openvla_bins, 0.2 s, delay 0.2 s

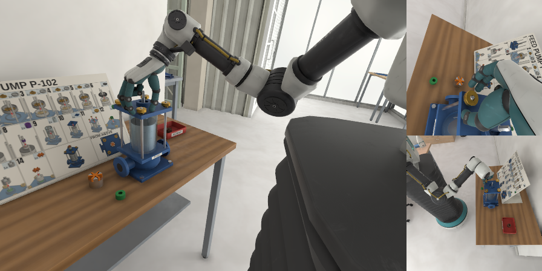R -170 -76 616, -10 91 41, -83 15 -54, 41, tips 15 19 124, 24 75 125, 7 75 125, -10 40 66, -21 39 60. Base. Camera 435, 10 -90 -42

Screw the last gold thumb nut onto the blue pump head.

128 128 129 127 131 129 17 128 132 128 127 126 128 128 128 128 128 128 128 128 128 128 128 128 128
